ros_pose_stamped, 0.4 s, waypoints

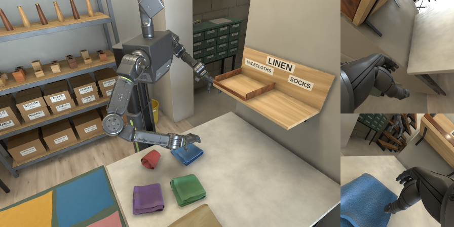R 361 -201 82, 10 27 -96, 35 89 29, 66, tips 12 0 105, 18 79 106, 3 79 105, -11 79 102, -23 78 91. L 360 280 157, 13 0 -99, -99 1 -13, 60, tips 13 -3 104, 18 -76 105, 3 -75 105, -11 -76 102, -23 -77 91. Base. Camera 662 -978 907, -38 72 -58, 90 42 -8
right_pose: {position: {x: 0.3610, y: -0.2010, z: 0.0816}, orientation: {x: 0.184, y: 0.972, z: 0.144, w: 0.024}}
right_gripper: {position: 0.0663}
right_thumb: {thumb_x: 0.0121, thumb_y: 0.0000, thumb_z: 0.1048}
right_index: {index_x: 0.0178, index_y: 0.0789, index_z: 0.1057}
right_middle: {middle_x: 0.0031, middle_y: 0.0788, middle_z: 0.1053}
right_ring: {ring_x: -0.0108, ring_y: 0.0794, ring_z: 0.1022}
right_little: {little_x: -0.0229, little_y: 0.0781, little_z: 0.0906}
left_pose: {position: {x: 0.3596, y: 0.2801, z: 0.1569}, orientation: {x: -0.703, y: 0.708, z: -0.047, w: 0.048}}
left_gripper: {position: 0.0595}
left_thumb: {thumb_x: 0.0127, thumb_y: -0.0034, thumb_z: 0.1043}
left_index: {index_x: 0.0176, index_y: -0.0756, index_z: 0.1053}
left_middle: {middle_x: 0.0034, middle_y: -0.0753, middle_z: 0.1052}
left_ring: {ring_x: -0.0106, ring_y: -0.0757, ring_z: 0.1021}
left_little: {little_x: -0.0229, little_y: -0.0773, little_z: 0.0909}
base: {forward: 0.0000, left: 0.0000, turn_left: 0.000}

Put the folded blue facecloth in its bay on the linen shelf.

right_pose: {position: {x: 0.3354, y: -0.1999, z: 0.0570}, orientation: {x: 0.215, y: 0.976, z: 0.011, w: 0.002}}
right_gripper: {position: 0.0794}
right_thumb: {thumb_x: 0.0131, thumb_y: -0.0068, thumb_z: 0.1049}
right_index: {index_x: 0.0179, index_y: 0.0852, index_z: 0.1057}
right_middle: {middle_x: 0.0031, middle_y: 0.0857, middle_z: 0.1053}
right_ring: {ring_x: -0.0103, ring_y: 0.0864, ring_z: 0.1022}
right_little: {little_x: -0.0239, little_y: 0.0853, little_z: 0.0871}
left_pose: {position: {x: 0.3598, y: 0.2801, z: 0.1569}, orientation: {x: -0.703, y: 0.708, z: -0.046, w: 0.047}}
left_gripper: {position: 0.0597}
left_thumb: {thumb_x: 0.0127, thumb_y: -0.0036, thumb_z: 0.1043}
left_index: {index_x: 0.0175, index_y: -0.0754, index_z: 0.1053}
left_middle: {middle_x: 0.0034, middle_y: -0.0749, middle_z: 0.1052}
left_ring: {ring_x: -0.0105, ring_y: -0.0752, ring_z: 0.1020}
left_little: {little_x: -0.0229, little_y: -0.0769, little_z: 0.0912}
base: {forward: -0.0001, left: -0.0001, turn_left: 0.000}
